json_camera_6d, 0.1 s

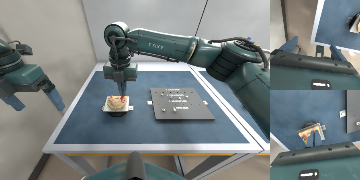R -49 9 419, -1 77 63, 99 9 -10, 2. L -276 47 296, 0 77 64, 100 0 0, 110. Base. Head 0 40. Camera 350, 0 -77 -64
{"right": {"position": [-0.049, 0.009, 0.419], "rotation": [0.139, -0.626, 0.767, 0.990, 0.093, -0.104], "gripper": 0.002}, "left": {"position": [-0.276, 0.047, 0.296], "rotation": [0.001, -0.642, 0.767, 1.000, 0.000, -0.001], "gripper": 0.110}, "base": [0.000, 0.000, 0.000], "head": [0.001, 0.697]}

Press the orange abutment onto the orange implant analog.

{"right": {"position": [-0.049, 0.015, 0.425], "rotation": [0.139, -0.625, 0.768, 0.990, 0.091, -0.105], "gripper": 0.000}, "left": {"position": [-0.276, 0.047, 0.296], "rotation": [0.001, -0.641, 0.767, 1.000, 0.001, -0.001], "gripper": 0.110}, "base": [0.000, 0.000, 0.000], "head": [0.002, 0.697]}
